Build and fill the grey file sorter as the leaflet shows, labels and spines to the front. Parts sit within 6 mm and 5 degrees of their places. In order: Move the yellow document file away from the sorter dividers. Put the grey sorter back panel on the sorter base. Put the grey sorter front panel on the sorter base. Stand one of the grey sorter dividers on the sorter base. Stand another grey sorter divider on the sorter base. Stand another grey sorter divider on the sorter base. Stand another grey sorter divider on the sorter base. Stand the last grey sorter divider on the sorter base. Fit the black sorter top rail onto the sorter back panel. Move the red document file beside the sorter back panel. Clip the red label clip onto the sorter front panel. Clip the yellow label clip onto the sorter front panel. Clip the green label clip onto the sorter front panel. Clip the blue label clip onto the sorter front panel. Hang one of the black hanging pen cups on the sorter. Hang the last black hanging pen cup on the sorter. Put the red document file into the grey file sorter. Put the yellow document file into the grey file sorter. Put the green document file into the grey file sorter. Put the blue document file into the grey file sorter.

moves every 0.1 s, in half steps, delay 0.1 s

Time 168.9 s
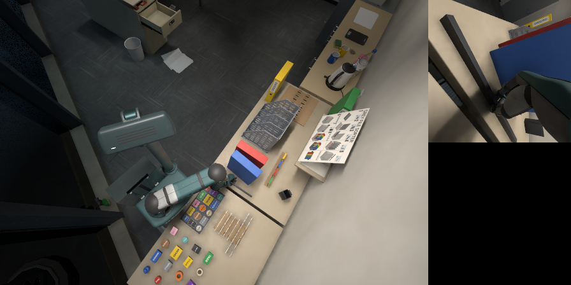C569 R544870315539588473557500582007t515536625i521557626m504558625e509734302

Rt502519493m500494498
Ri499486494
hold
Ri499486495
hold
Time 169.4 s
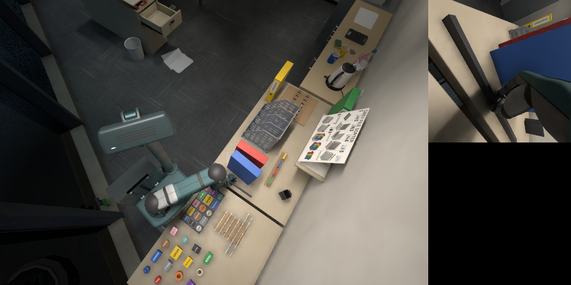C569 R544870315539588473557500582006t515537624i521557626m504558625e509734302

hold
R500488498
R500474498
R500464498t502516494i500488495
R500466500t502513496i500490496m501496498
